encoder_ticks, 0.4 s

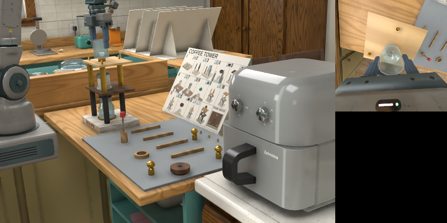R joints -27 5 -6 106 0 69 -1, 443 151 1213, 1 0 -100, 37 -93 1, 57. Torso joints 599. Base. Camera -154 -1482 1422, 46 85 -27, 87 -48 -5
1738,2102,1981,3253,2049,2832,2042,57,599,0,0,2048

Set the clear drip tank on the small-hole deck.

1739,2107,1981,3267,2050,2812,2040,47,599,0,0,2048
